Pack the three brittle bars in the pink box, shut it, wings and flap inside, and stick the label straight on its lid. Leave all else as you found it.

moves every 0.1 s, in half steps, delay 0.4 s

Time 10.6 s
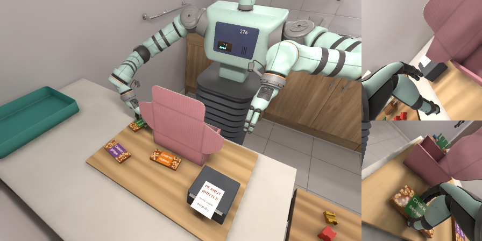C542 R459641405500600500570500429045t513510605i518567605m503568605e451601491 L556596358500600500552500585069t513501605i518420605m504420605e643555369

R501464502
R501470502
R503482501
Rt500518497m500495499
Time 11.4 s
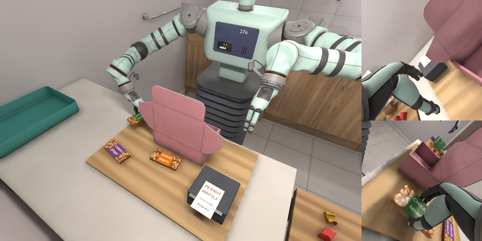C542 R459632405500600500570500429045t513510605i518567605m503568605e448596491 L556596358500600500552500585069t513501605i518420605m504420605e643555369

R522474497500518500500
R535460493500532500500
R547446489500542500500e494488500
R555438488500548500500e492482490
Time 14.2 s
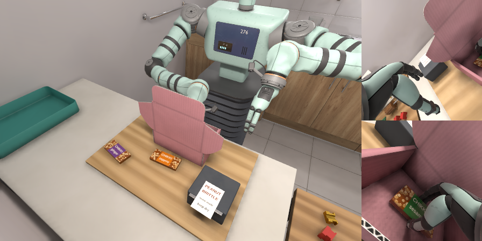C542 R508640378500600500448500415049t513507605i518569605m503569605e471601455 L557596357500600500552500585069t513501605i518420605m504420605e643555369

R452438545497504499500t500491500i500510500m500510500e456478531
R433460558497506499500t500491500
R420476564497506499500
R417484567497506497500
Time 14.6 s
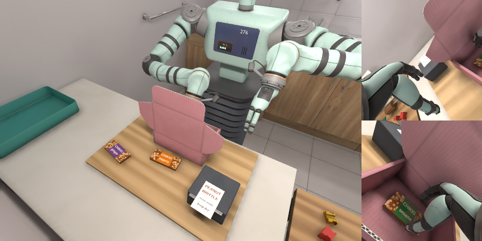C542 R508627379500600500448500415059t513503605i518575605m503575605e469597453 L557596357500600500552500585069t513501605i518420605m504420605e643555369

R416486565497506497500
R413488556499506496500
R411490542499508496500
R410498508501506496500
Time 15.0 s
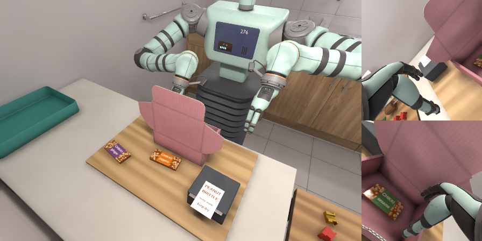C542 R494618390501600497445499417077t513494605i518584605m503584605e457593464 L557596358500600500552500585069t513501605i518420605m504420605e643555369

R410506475503504495500
R416510450502504493500
R422512435502504493500
R425514430503502495500
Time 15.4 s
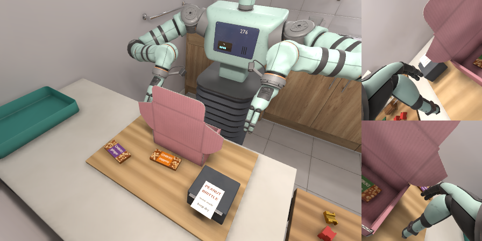C542 R475615402504600495441498419078t513494605i518585605m503584605e447590484 L556596358500600500552500585069t513501605i518420605m504420605e643555369

R427514431503502495500
R430514433500504494500
R431516432499504496500
R440526433496506501500
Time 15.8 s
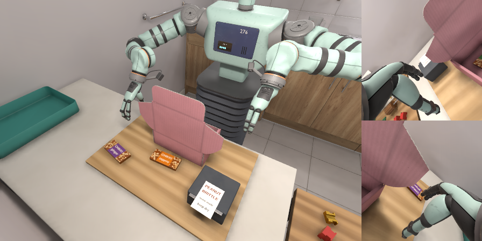C542 R459617394509600497439503421078t513494605i518585605m503584605e447589483 L556596358500600500552500585069t513501605i518420605m504420605e643555369

R452536438492508507500
R472536452490506509500
R488528470490504509500
R498516486494504508500
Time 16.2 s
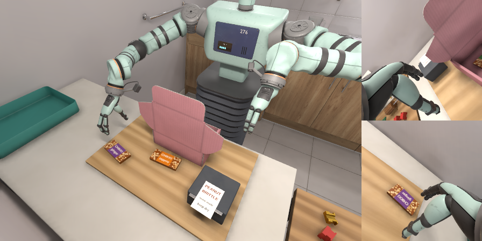C542 R440622377515599499437509422078t513494605i518585605m503584605e451587470 L556596358500600500552500585069t513501605i518420605m504420605e643555369

hold
hold
hold
R512508504t500502500i500497500m500497500
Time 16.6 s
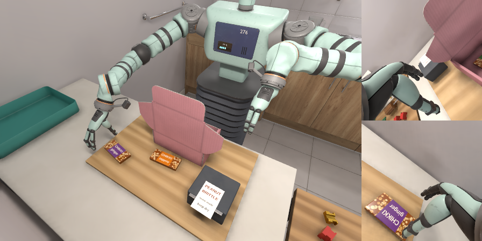C542 R432630366511599493434502425078t513494605i518585605m503584605e457588460 L556596357500600500552500585069t513501605i518420605m504420605e643555369

R523520505i500498500m500499500
R529530505499500498500t500508501i500495501m500497500
R531534505t500503500i500497500m500496500
R520536504t500508500i500492500m500491500
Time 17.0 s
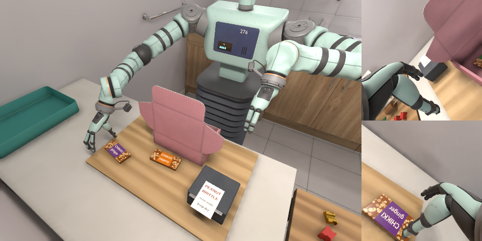C542 R432630365509599492433500426078t513494605i518585605m503584605e457588460 L556596358500600500552500585069t513501605i518420605m504420605e643555369

R509528501t500509499i500491499m500488500
R503516501t500509499i500490499m500488500
Rt500509500i500490500m500490500
Rt500504500i500495500m500495500
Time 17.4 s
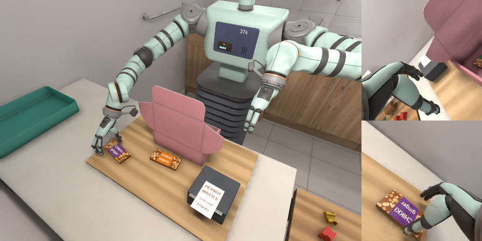C542 R438637366509599492433500426069t513499605i518580606m503581605e459592461 L556596358500600500552500585069t513501605i518420605m504420605e643555369

Rt500502500i500499500m500499500
Rt500509499i500496499m500498499
Rt501515498i500492499m500496499
R501496502t501517498i500490499m500495499
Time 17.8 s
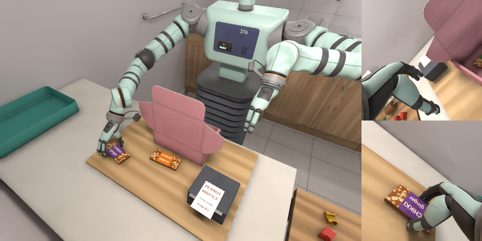C542 R439642365509599492433500426050t513508604i518570605m503570605e460594461 L556596358500600500552500585069t513501605i518420605m504420605e643555369

R503494501t501518498i499488499m500493499
R503492501m500492499
R501492502
R501492504
R501492504
R499488503
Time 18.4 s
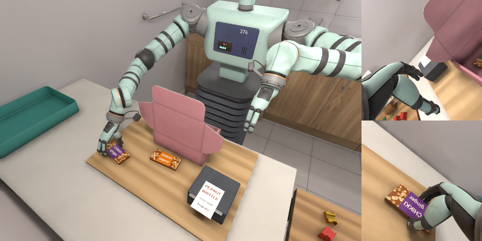C542 R439641365509599492433500426045t513510604i518567605m503568605e460594461 L556596358500600500552500585069t513501605i518420605m504420605e643555369

R496480501
R489470499
R484462501
R482462504
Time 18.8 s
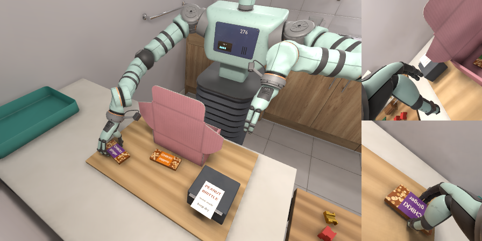C542 R439641365509599492433500426045t513510605i517567605m503567605e460594461 L556596358500600500552500585069t513501605i518420605m504420605e643555369

R484470503
R492482502
R499490503
hold
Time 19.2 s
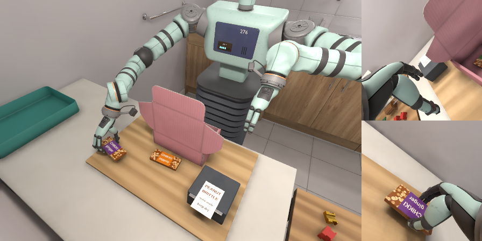C542 R436634365509599492433500426045t513510605i517567605m503567605e459591460 L556596358500600500552500585069t513501605i518420605m504420605e643555369

hold
R493490517505496496500
R486480534508494493500t500518498
R497468554507494496500
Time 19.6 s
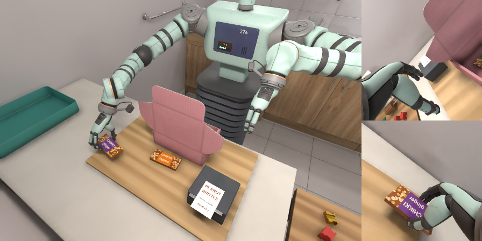C542 R434632365509599492433500426045t513510605i517567605m503567605e458590460 L556596358500600500552500585069t513501605i518420605m504420605e643555369

R513458572506492498500
R531452582502492499500
R546450584499494503500e464494577
R552450582499494504500e467486574
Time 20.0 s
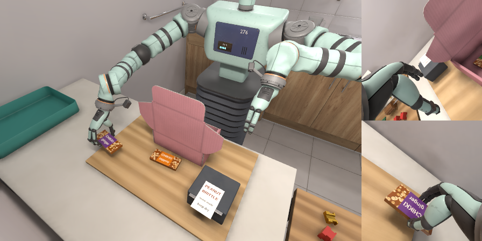C542 R433630368512599495435504424045t513510605i517567605m503567605e456589462 L556596357500600500552500585069t513501605i518420605m504420605e643555369

R554452581499494504500
R553452579497494505500
R556454576497494503500
R569462564499494503500
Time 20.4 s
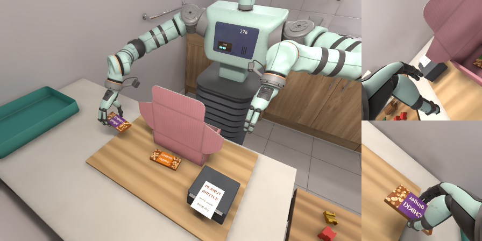C542 R440619387511599497439504421045t512509605i517567605m503567605e448589479 L556596358500600500552500585069t513501605i518420605m504420605e643555369

R583472542499494503500
R589492502
R593512468501496497500
R591520451
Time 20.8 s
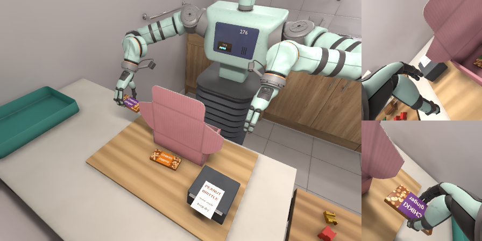C542 R452610404507600494443499418045t512509605i517567605m503567605e442584494 L556596358500600500552500585069t513501605i518420605m504420605e643555369

R588522448499498496500
R587522451499498496500
R587520451499498496500e548532421
R587520451
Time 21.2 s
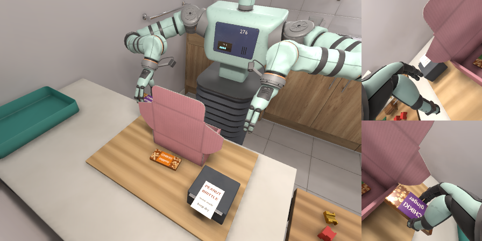C542 R471610402506600494445499416045t512509605i517567605m503567605e443584489 L556596358500600500552500585069t513501605i518420605m504420605e643556369

R585526451497496499500
R575538452497496499500
R560552459499498496500
R532562475
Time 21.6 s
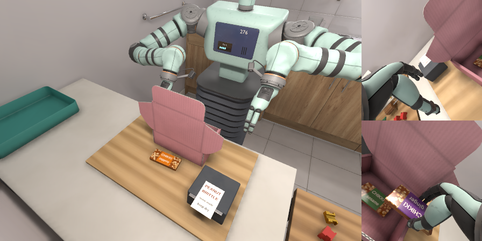C542 R488615392508599494446500416045t512509605i517567605m503567605e452590471 L556596357500600500552500585069t513501605i518420605m504420605e643555369

R507566489
R496554499
R495536504t500514498i500492499m500495499
R497518503t500505500i500497500m500498500
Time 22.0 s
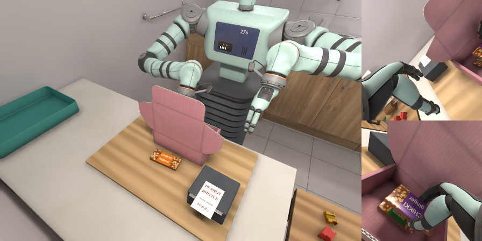C542 R506626380510599494448500415045t512509605i517567605m503567605e464596458 L557596357500600500552500585069t513501605i518420605m504420605e643555369

R499506503t500499500i500501500m500501500
R499498503t500499500
R499492503t500499500i500502500m500502500
R501476504t500498500i500502500m500503500
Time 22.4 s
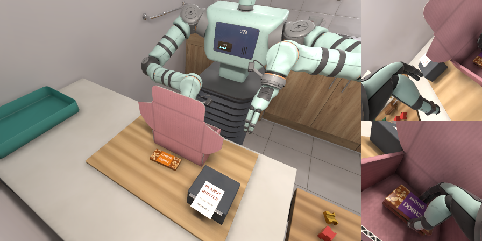C542 R506637379510599494448500415045t512509605i517567605m503567605e466602460 L556596358500600500552500585069t513501605i518420605m504420605e643555369

R501458508t500495500i500507500m500506500
R497436511m500506500
R491422518497500499500t501498500i500504500m501503500e476466497
R465432535494498494500t501497500i500504500m501505500e456472531
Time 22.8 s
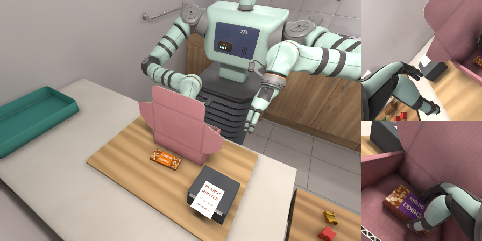C542 R506636379510599494448500415049t512507605i517569605m503569606e466602460 L557596357500600500552500585069t513501605i518420605m504420605e643555369

R437452552490496489500
R419470562489496485500
R414480564489498485500
R415484561489498485500
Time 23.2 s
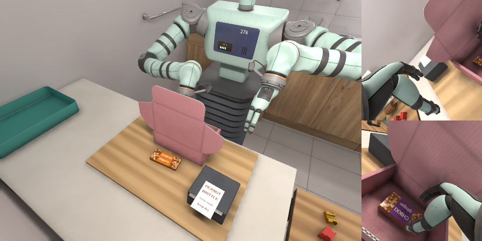C542 R504622382511599492448499414059t512503605i517575606m503575606e463597459 L557596357500600500552500585069t513501605i518420605m504420605e643555369

R416486557486496483500
R412498539484492478500
R409512517484490471500
R413528486481488466500
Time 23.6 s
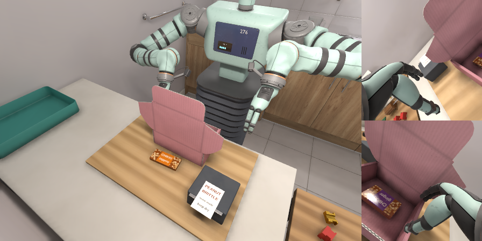C542 R489617393521597485450497414064t513501605i517577606m504578606e450595480 L556596358500600500552500585069t513501605i518420605m504420605e643555369

R426542455478486465500e518538492
R452548431479488467500e530556450
R480548418481490468500
R501546411482492472500
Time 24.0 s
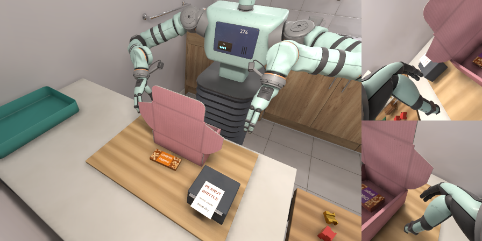C542 R470617401538589476454496411065t513501605i517578606m504578606e445592503 L556596358500600500552500585069t513501605i518420605m504420605e643555369

R515544411484494476500
R527538422487496481500
R536532436492496488500
R537522452
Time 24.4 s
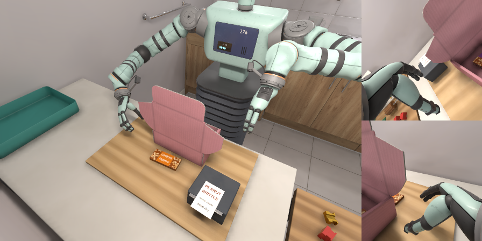C542 R458628385565569468462493408065t513501605i517578606m504578606e451602495 L556596358500600500552500585069t513501605i518420605m504420605e643555369

R534514468
R520506485
hold
R503496501
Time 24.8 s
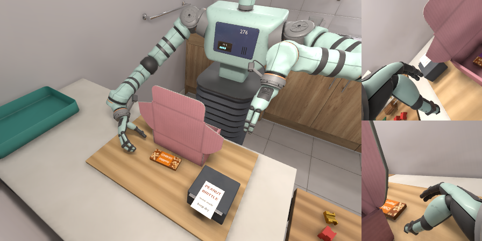C542 R463636369574557465464490407065t513501605i517578606m504578606e461609477 L556596358500600500552500585069t513501605i518420605m504420605e643555369

hold
R504496501t500501500i500499500m500498500
R518500496499500498500t500503500i500498500m500499500
R533504491t500501500i500499500m500498500
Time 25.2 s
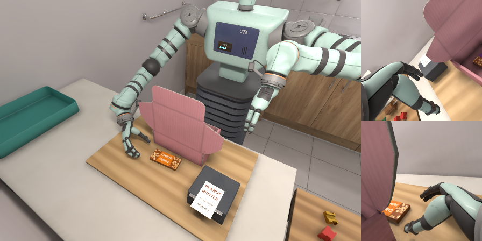C542 R467638366574558465464490407065t513501605i517578606m504578606e464610472 L556596358500600500552500585069t513501605i518420605m504420605e643555369

R542508488t500504500i500498500
R544510488498498501500t500509500i500494500m500496499
R540510487t500503500i500496500m500496500
R530508488t500507500i500492500m500491500
R517502494t499503500i500496500m500495500
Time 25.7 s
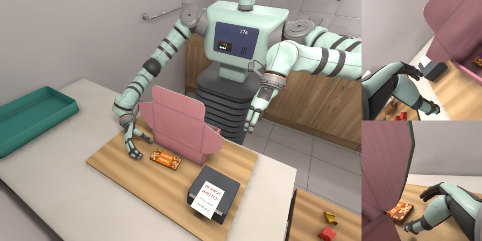C542 R470638364574557465464490407062t513502605i517576606m504577606e466610472 L556596358500600500552500585069t513501605i518420605m504420605e643555369

Ri500496500m500495500
Rt500499500i501500500m500499500
Rt500506499i500496499m500497499
Rt501512498i500492499m500496499
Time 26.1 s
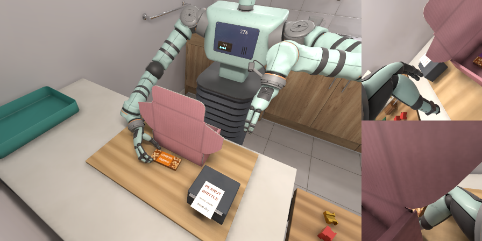C542 R478641361575557465465490407052t513508605i517571606m504572605e469612469 L556596358500600500552500585069t513501605i518420605m504420605e643555369

R499498504t501516498i500490499m500494499
R485496511
R468496519t501516498i499489499m500491499
R455498523i499489498m500490498
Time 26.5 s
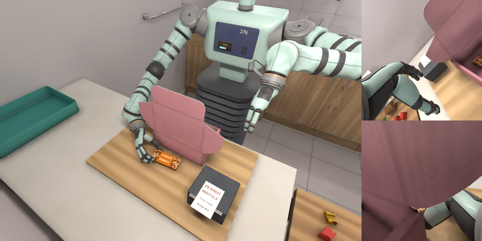C542 R479641361575557465465490407046t513509605i518567605m504569605e470613469 L556596358500600500552500585069t513501605i518420605m504420605e643555369

R446498528
R438498537
R433498541
R428498544
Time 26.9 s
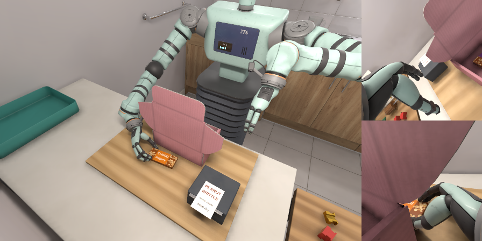C542 R474641363575557465465489407042t513512604i518565606m504569605e469612470 L557596358500600500552500585069t513501605i518420605m504420605e643555369

R425498548
R425498548
R428496544
R442496536
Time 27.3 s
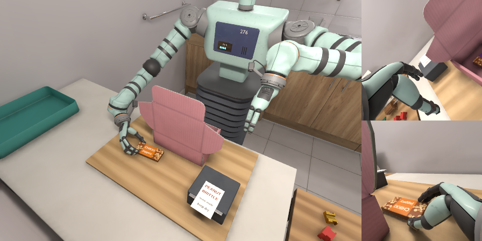C542 R462641370575557465465489407042t513511605i518564605m504568605e465611474 L556596358500600500552500585069t513501605i518420605m504420605e643555369

R462498525
R480498515
hold
hold
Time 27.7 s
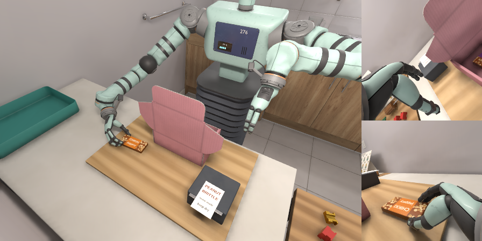C542 R444641381575557465465489407042t513511605i518564605m504568605e460608476 L556596358500600500552500585069t513501605i518420605m504420605e643555369

hold
Rt500509499i500495499m500496499
Rt500501500i500501500m500499500
Rt500499500m500501500
Rt500498500i500502500m500502500
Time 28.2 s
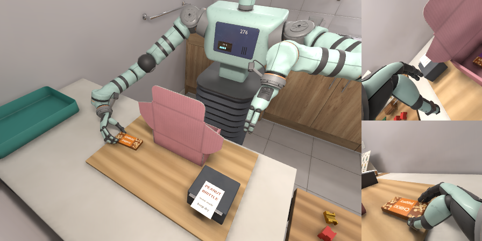C542 R440641383575557465465489407042t513511605i518564605m504568605e459606476 L556596358500600500552500585069t513501605i518420605m504420605e643555369

Rt500498500i500503500m500502500
Rt500497500i500504500m500503500
Rt500492500i500512500m500508500
Rt500490500i500517499m500511500
Ri500512500m500507500
Ri500505500
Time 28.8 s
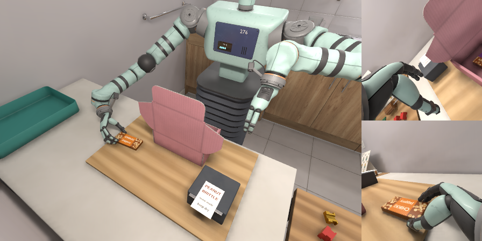C542 R440642383575557465465490407047t513509605i518566605m504571605e459606476 L556596358500600500552500585069t513501605i518420605m504420605e643555369

Rt499498500i500499500
hold
R501494502
R501492502
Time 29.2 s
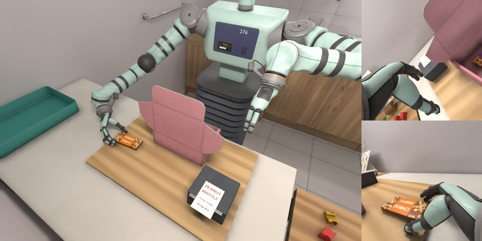C542 R440642383575557465465490407068t513500605i518581605m503580605e459606476 L556596358500600500552500585069t513501605i518420605m504420605e643555369

R504492501503500503500
R508494499508502512500
R512492498514504525500
R519490494519506538500
R525490492523506545500
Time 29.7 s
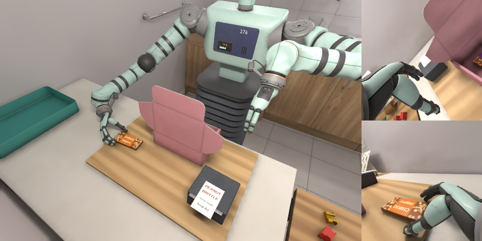C542 R440641383575557465465490407069t513498605i518580605m503580605e459606476 L556596358500600500552500585069t513501605i518420605m504420605e643555369

R527490491526508548500
R526494489529508550500
R528496489529506550500
R524498490528506546500
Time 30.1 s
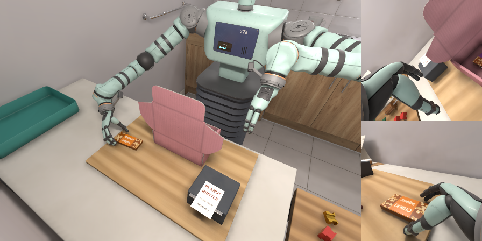C542 R441641382565569469464493407069t513498605i518580605m503580605e456605482 L556596358500600500552500585069t513501605i518420605m504420605e643555369

R520500491523506539500
R516500493517504532500t500504500i500493500m500495500
R513500496512502525500t500510500i500487500m500489500
R508500498507502516500t500510500i500487500m500488500
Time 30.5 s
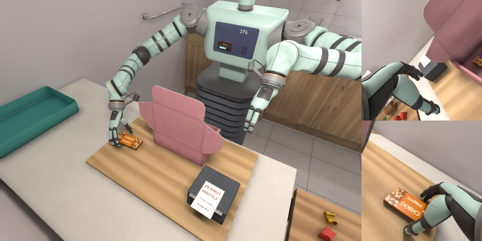C542 R447641380529595486460498408069t513498605i518580605m503580605e451598481 L556596358500600500552500585069t513501605i518420605m504420605e643555369

R503498501502502508500t500510500i500494500m500489500
R503498501501500502500t500508500i500495500m500495500
Rt500500499i500498500m500500499
Rt500506499i500494499m500499499
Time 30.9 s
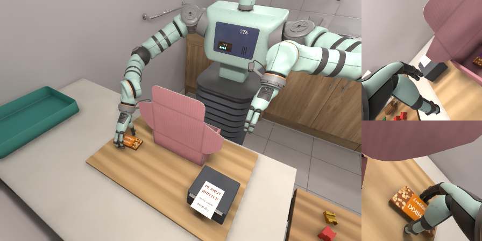C542 R449642378504600499457500410061t513502605i518574605m503576605e453596475 L556596358500600500552500585069t513501605i518420605m504420605e643555369

Rt501512499i499490499m500496499
R501496504t501516499i499490499m500495500
R501494504t501517498i499488498m500493499
R501494502t501517498i500487498m500493499
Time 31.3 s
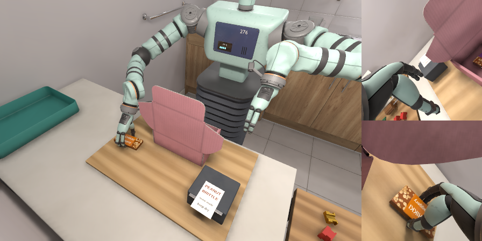C542 R450642378500600500457500410047t513508605i518567605m503568605e453596474 L556596358500600500552500585069t513501605i518420605m504420605e643555369

R501492502
R501492502t501517498
hold
R501490502
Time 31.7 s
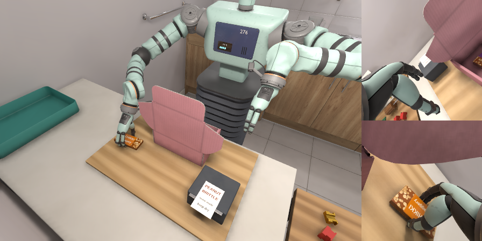C542 R450642378500600500457500410045t513509604i517566605m503567605e453596474 L556596358500600500552500585069t513501605i518420605m504420605e643555369

R501484502
R501476502
R501464502
R501462502
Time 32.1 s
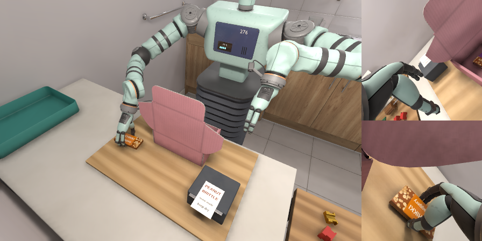C542 R450641378500600500457500410045t513508605i518566605m503566605e453596474 L556596358500600500552500585069t513501605i518420605m504420605e643555369

R501466502
R501476504
hold
hold
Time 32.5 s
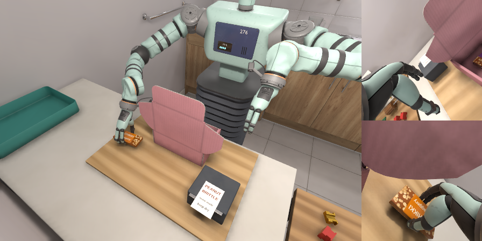C542 R450637378500600500457500410045t513508605i518566605m503566605e452594474 L556596358500600500552500585069t513501605i518420605m504420605e643555369

R501496502
hold
R505494509e494492502
R512488525e489492516
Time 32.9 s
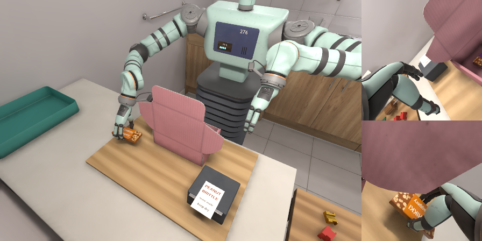C542 R450632378500600500457500410045t513508605i518566605m503566605e451592474 L556596358500600500552500585069t513501605i518420605m504420605e643555369

R521480546500502500500
R531472568500504500500
R541466579500504500500
R550462583500504500500
R563456566502504499500
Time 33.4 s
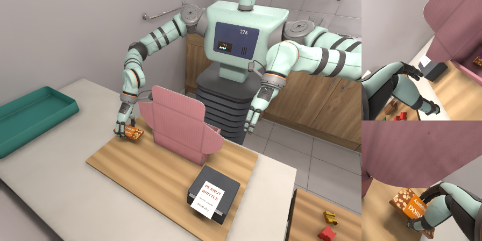C542 R451631382500600500457500410045t513508605i518566605m503566605e450591476 L556596357500600500552500585069t513501605i518420605m504420605e643555369

R578452540502504499500
R587454509502504499500
R594458486502504499500
R595468469502504499500
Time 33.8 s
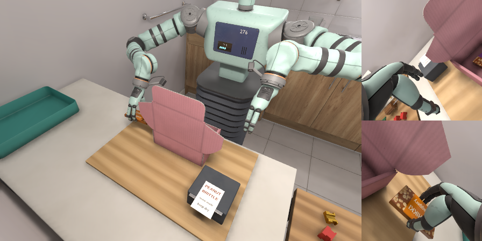C542 R461624398499600499454499411045t513508605i518565605m503566605e445590488 L556596358500600500552500585069t513501605i518420605m504420605e643555369

R593486457502504499500
R588502448
R583514444499502498500
R578528443499502498500
